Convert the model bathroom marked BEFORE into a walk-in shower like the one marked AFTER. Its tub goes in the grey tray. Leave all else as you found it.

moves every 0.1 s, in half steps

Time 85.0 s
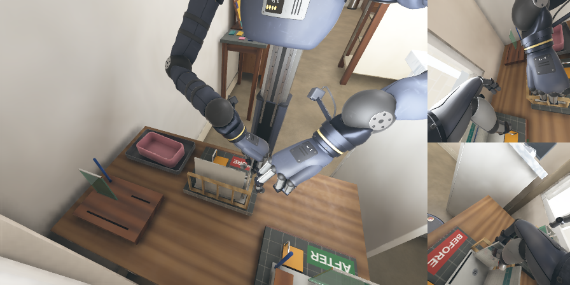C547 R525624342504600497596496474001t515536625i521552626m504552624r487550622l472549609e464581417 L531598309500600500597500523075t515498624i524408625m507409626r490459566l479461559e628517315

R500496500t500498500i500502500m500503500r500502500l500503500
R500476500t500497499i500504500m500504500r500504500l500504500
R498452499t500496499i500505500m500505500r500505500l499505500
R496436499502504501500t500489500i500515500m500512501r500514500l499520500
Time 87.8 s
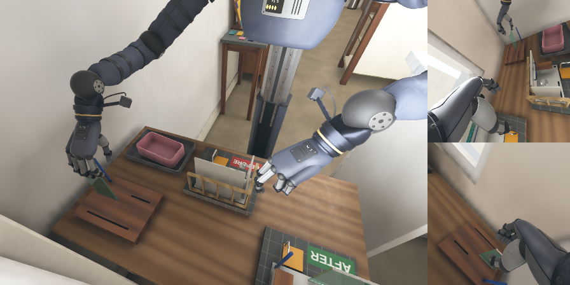C547 R412613333500600500481500402038t516521624i521573625m504573625r488574622l472576609e440567433 L531598309500600500597500523075t515498624i524408625m507409626r490459566l479461559e628517315

R430510498502532501500
R449508499501526502500
R469506500499518502500
R485504500
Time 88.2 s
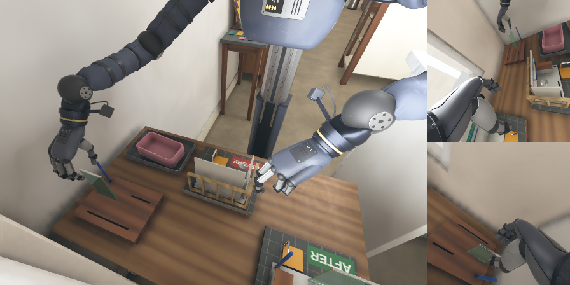C547 R401615333500600500463500407038t516521624i521573625m504573625r488574622l472576609e441566429 L531598309500600500597500523075t515498624i524408625m507409626r490459566l479461559e628517315

hold
hold
hold
hold
R499514502t499505500i500496500m500495500r500494499l500494500
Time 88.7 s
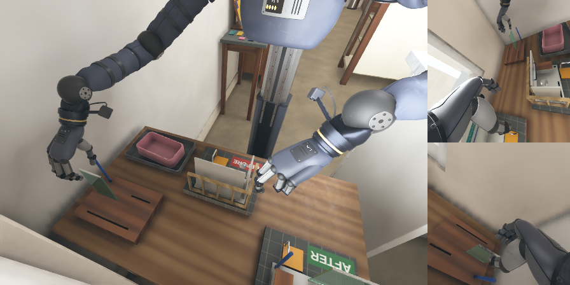C547 R400615333499600500462500407038t516521624i521573625m504573625r488574622l472576609e441566428 L531598309500600500597500523075t515498624i524408625m507409626r490459566l479461559e628517315

R499528502
R501542502i500496500m500495500r500494500l500494500
R500544500t500504500i500496500m500494500r500495500l500495500
R500540500i500496500m500495500r500496500l500495500
